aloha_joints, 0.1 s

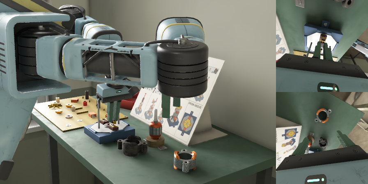R joints 117 69 -83 124 -88 95 -65, 415 -319 160, 0 0 -100, -87 -50 0, 94. L joints 124 -5 -108 94 94 -82 2, 393 -60 63, 2 18 -98, -99 10 0, 10. Torso joints 382. Base. Camera -297 -1055 500, 60 75 -28, 78 -63 0
[2.160, -0.084, -1.881, 1.642, 1.645, -1.430, 0.028, 0.09, 2.042, 1.210, -1.452, 2.169, -1.531, 1.650, -1.132, 0.86, 0.382, 0.000, 0.000, 0.000]

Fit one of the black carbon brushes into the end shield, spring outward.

[2.162, -0.079, -1.881, 1.652, 1.640, -1.426, 0.037, 0.07, 2.042, 1.210, -1.452, 2.169, -1.531, 1.650, -1.132, 0.86, 0.382, 0.000, 0.000, 0.000]
